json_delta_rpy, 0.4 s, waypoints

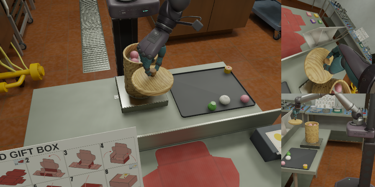R 715 -14 299, 0 0 -100, 53 -85 0, 11, tips 15 29 124, 16 64 125, 6 45 63, -10 42 56, -22 41 51. Base. Camera 1258 -171 775, -68 14 -72, 21 98 0

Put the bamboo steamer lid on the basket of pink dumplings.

{"arm": {"position": {"x": -101.0, "y": -1.9, "z": 29.9}, "rotation": {"roll": 0.1, "pitch": 0.2, "yaw": 5.8}, "grip": 0.00, "thumb": {"thumb_x": 0.9, "thumb_y": 8.3, "thumb_z": -1.9}, "index": {"index_x": 0.8, "index_y": -7.4, "index_z": -2.6}, "middle": {"middle_x": 0.0, "middle_y": 0.1, "middle_z": 0.0}, "ring": {"ring_x": 0.1, "ring_y": 1.4, "ring_z": -0.7}, "little": {"little_x": 0.5, "little_y": -0.4, "little_z": -0.3}}, "base": {"forward": 0.2, "left": 0.0, "turn_left": 0.0}}
